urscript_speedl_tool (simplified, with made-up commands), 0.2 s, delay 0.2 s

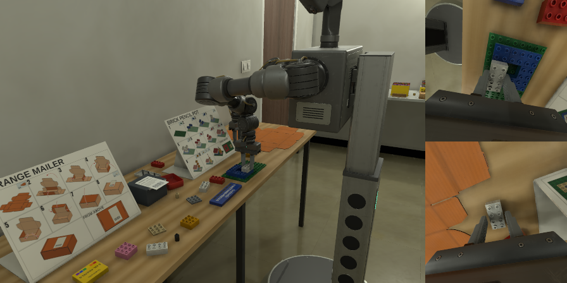R 131 599 1776, 1 100 0, -62 0 -78, 39. L 147 588 1363, 0 100 1, -84 -1 54, 30. Base. Camera 633, -1 32 95, 100 3 0

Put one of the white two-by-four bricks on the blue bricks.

right: speedl(in_tool([0.000, 0.000, 0.000, 0.00, 0.00, 0.00]), a=5)
right: rq_move(165)
left: speedl(in_tool([0.002, -0.001, 0.000, 0.02, 0.03, 0.00]), a=5)
left: rq_move(255)
set_base([0.000, 0.000, 0.00])
